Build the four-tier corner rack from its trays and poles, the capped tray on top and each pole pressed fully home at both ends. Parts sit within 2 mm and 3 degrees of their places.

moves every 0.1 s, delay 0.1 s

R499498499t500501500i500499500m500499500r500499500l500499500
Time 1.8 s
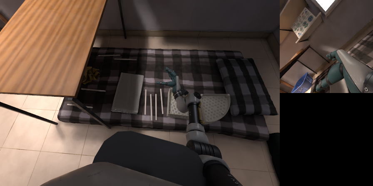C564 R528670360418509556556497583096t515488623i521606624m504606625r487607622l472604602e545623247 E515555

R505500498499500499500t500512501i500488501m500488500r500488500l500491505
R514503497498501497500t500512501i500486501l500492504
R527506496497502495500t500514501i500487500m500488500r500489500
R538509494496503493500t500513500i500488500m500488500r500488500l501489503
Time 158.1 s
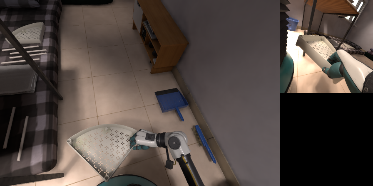C559 R515669271460590482412469536000t516542624i519555626m503550624r488546621l472550610e575618198 E484531

B553476530
B551477529
B549478528
B546480525
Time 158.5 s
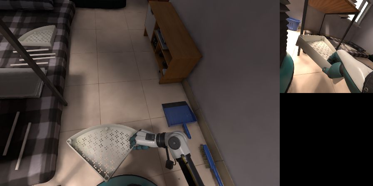C559 R515669271460590482412469536000t516542624i519555626m503550624r488546621l472550610e575618198 E484531

B543481524
B539483522
B535484520
B531486517
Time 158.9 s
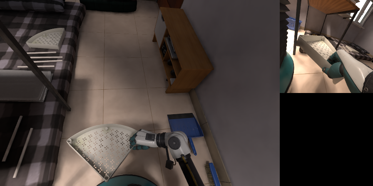C559 R515668271460590482412469536000t516542624i519555626m503550624r488546621l472550610e576618198 E484531

B526488515
B521490512
B517492509
B512494507
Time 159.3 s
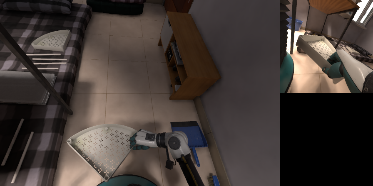C559 R515668271460590482412469536000t516542624i519555626m503550624r488546621l472550610e576618198 E484531

B507496504
hold
B502499500
B505499501
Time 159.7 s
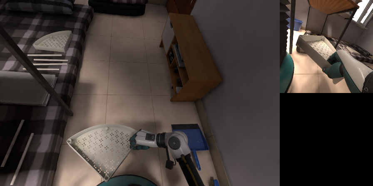C559 R515668271460590482412468536000t516542624i519555626m503550624r488546621l472550610e576618198 E484531

B509497502
B512496503
B515495504
B518494504
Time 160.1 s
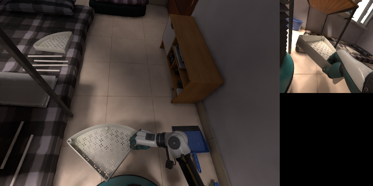C559 R515669272460590482412468536000t516542624i519555626m503550624r488546621l472550610e576618198 E484531

B521493504
B524492505
B527490506
B530489507
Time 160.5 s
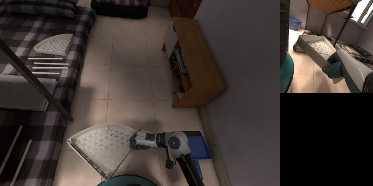C559 R515669272460590482412469536000t516542624i519555626m503550624r488546621l472550610e576618199 E484531

B533489508
B535489508
B538487509
B540486509
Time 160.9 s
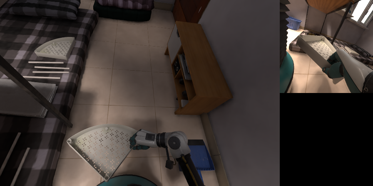C559 R515669272460590482412469536000t516542624i519555626m503550624r488546621l472550610e576618198 E484531

B542486509
B544485510
B546484511
B548484511
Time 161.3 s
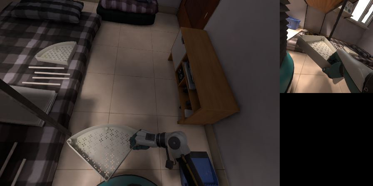C559 R515669272460590482412469536000t516542624i519555626m503550624r488546621l472550610e576618198 E484531

B551483511
B552483511
B553482512
B554482513
